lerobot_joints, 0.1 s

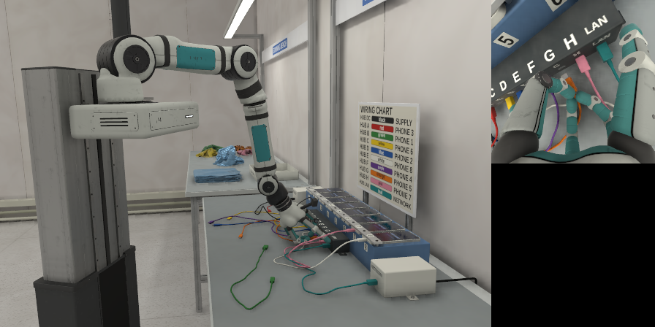R joints -55 83 86 -139 26 -16, 463 448 871, 52 24 -82, -71 -40 -58, 6, tips 0 -9 130, 98 -32 140, 9 8 133, -9 8 133, -103 -34 138. Torso joints 994. Base. Camera 636 -948 1366, -27 95 -16, 96 27 -3
{"j1.pos": -54.9, "j2.pos": 82.7, "j3.pos": 86.3, "j4.pos": -139.4, "j5.pos": 26.3, "j6.pos": -15.9, "grip.pos": 4, "thumb_x.pos": 0.0, "thumb_y.pos": -8.9, "thumb_z.pos": 130.3, "index_x.pos": 98.2, "index_y.pos": -31.9, "index_z.pos": 140.1, "middle_x.pos": 8.6, "middle_y.pos": 8.2, "middle_z.pos": 132.9, "ring_x.pos": -8.9, "ring_y.pos": 8.1, "ring_z.pos": 132.7, "little_x.pos": -103.0, "little_y.pos": -33.6, "little_z.pos": 137.7, "t1.pos": 994.5, "forward.pos": 0.0, "left.pos": 0.0, "turn_left.pos": 0.0}

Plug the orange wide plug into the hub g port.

{"j1.pos": -55.0, "j2.pos": 82.9, "j3.pos": 86.1, "j4.pos": -138.8, "j5.pos": 26.5, "j6.pos": -16.2, "grip.pos": 0, "thumb_x.pos": 0.0, "thumb_y.pos": -8.8, "thumb_z.pos": 130.5, "index_x.pos": 98.3, "index_y.pos": -31.8, "index_z.pos": 140.0, "middle_x.pos": 5.0, "middle_y.pos": 6.9, "middle_z.pos": 130.3, "ring_x.pos": -4.9, "ring_y.pos": 6.8, "ring_z.pos": 130.4, "little_x.pos": -104.6, "little_y.pos": -34.1, "little_z.pos": 136.8, "t1.pos": 994.4, "forward.pos": 0.1, "left.pos": 0.1, "turn_left.pos": 0.0}
